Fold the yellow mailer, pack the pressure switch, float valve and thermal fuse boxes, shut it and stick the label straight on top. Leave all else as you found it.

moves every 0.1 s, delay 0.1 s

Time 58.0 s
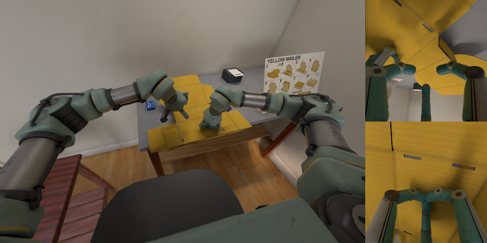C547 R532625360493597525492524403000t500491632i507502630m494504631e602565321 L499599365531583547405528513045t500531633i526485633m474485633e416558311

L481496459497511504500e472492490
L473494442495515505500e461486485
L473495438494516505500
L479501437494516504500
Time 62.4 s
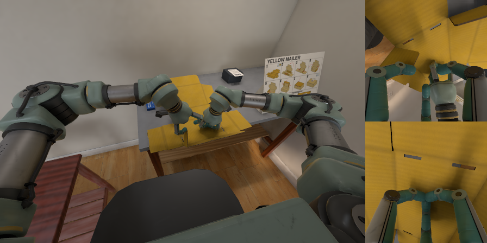C547 R532625360493597525492524403000t500491632i507502630m494503631e602565321 L505600343539588527459491591045t500531633i526485633m474485633e416549311

L494487497e491493496
Le498498499
L500499500
hold
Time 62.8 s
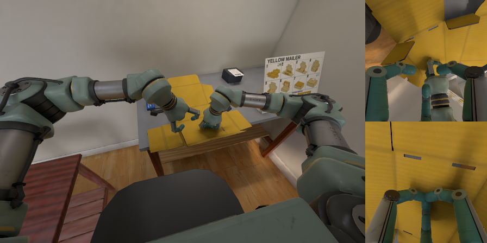C547 R532625360493597525492524403000t500491632i507502630m494503631e602565321 L503595342541587529455491589045t500531633i526485633m474485633e411545309

hold
L482503489501500503500
L465506479502500505500
L450509471502500507500
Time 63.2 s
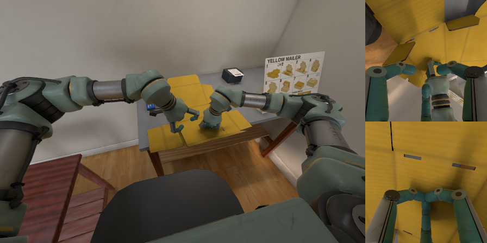C547 R532625360493597525492524403000t500491632i507502630m494503631e601565321 L500596340539587529456490589045t500531633i526485633m474485633e410545308

L448510469502500507500
L449511469502501507500
L452513471503503505500
L458519477505507502500
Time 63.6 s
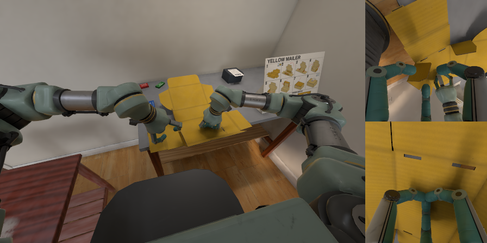C547 R532625360493597525492524403000t500491632i507502630m494503631e602565321 L482600330533589532457484589045t500531633i526485633m474485633e396543301

L465526482508512498500
L469531485510516496500
L472532486510516495500
L476533488509514495500e464531460
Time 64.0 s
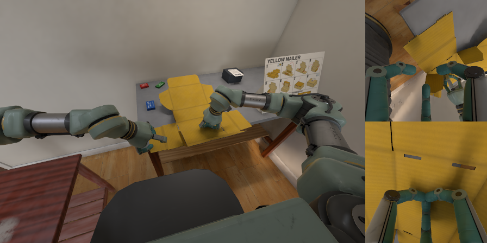C547 R532625360493597525492524403000t500491632i507502630m494503631e602565321 L469610324541584536472474592045t500531633i526485633m474485633e377554286

L482534490507511496500
L489536494
L496535498502503499500
L505525505
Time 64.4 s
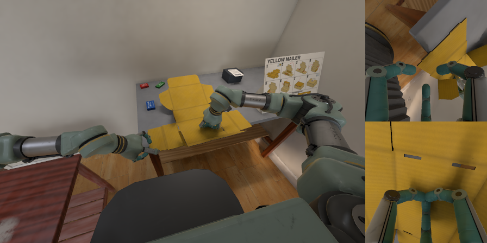C547 R532625360493597525492524403000t500491632i507502630m494503631e602565321 L464622321547580536480469593045t500531633i526485633m474485633e371564278

L512512511
L517502515
L517497516e516497520
L513484511498499502500
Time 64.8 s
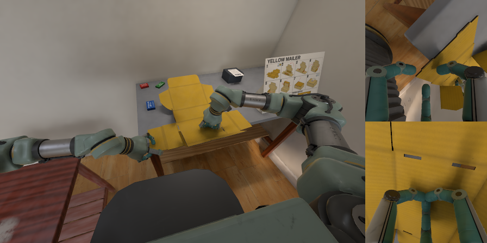C547 R532625360493597525492524403000t500491632i507502630m494503631e602565321 L468626325548580536480469593045t500531633i526485633m474485633e374567281

Rm502501499 L509468507496499503500
L508457504495498504500
L511455504496498503500
Re499504500 L515457504496498503500e517464518
